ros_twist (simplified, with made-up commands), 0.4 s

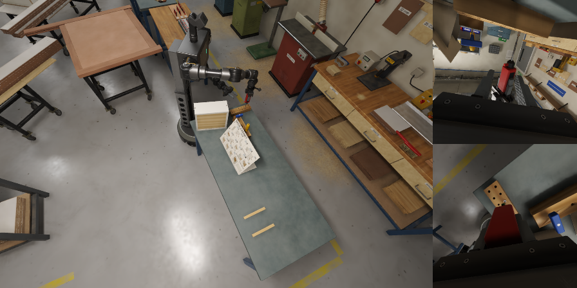R 603 -73 217, -2 1 -100, 28 -96 -1, 42. L 464 -9 139, 83 -56 0, 56 83 0, 43. Base. Camera 537 -1391 1575, -8 47 -88, 97 23 4

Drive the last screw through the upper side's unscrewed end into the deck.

right_twist: {linear: {x: 0.001, y: -0.001, z: 0.055}, angular: {x: 0.00, y: 0.00, z: 0.00}}
right_gripper: {position: 0.032}
left_twist: {linear: {x: 0.000, y: 0.000, z: 0.000}, angular: {x: 0.00, y: 0.00, z: 0.00}}
left_gripper: {position: 0.043}
cmd_vel: {linear: {x: 0.000, y: 0.000}, angular: {z: 0.000}}
